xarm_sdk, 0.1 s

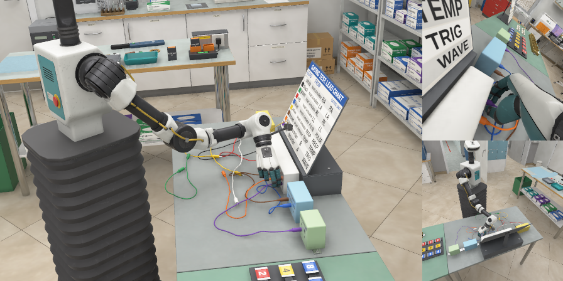R 489 -424 38, 8 -6 -99, -56 -83 1, 10, tips 14 35 124, 24 60 126, 7 59 125, -10 41 61, -22 39 54. Base. Camera -588 -1514 969, 53 72 -44, 79 -62 -6
arm.set_servo_cartesian([489.3, -424.3, 38.1, 179.6, -5.9, -33.8])
arm.set_gripper_position(85)
arm.move_thumb(14.4, 34.9, 123.6)
arm.move_index(24.3, 60.4, 125.5)
arm.move_middle(7.0, 58.7, 124.7)
arm.move_ring(-10.3, 41.1, 61.1)
arm.move_little(-21.6, 39.3, 54.4)
base.move(0.0, 0.0, 0.0)

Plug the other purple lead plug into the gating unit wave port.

arm.set_servo_cartesian([469.8, -421.1, 59.8, 179.6, -5.8, -33.3])
arm.set_gripper_position(211)
arm.move_thumb(15.4, 26.9, 124.6)
arm.move_index(23.3, 66.4, 125.5)
arm.move_middle(6.5, 66.0, 125.2)
arm.move_ring(-10.3, 40.5, 65.4)
arm.move_little(-21.7, 39.3, 55.8)
base.move(-0.2, 0.1, 0.0)
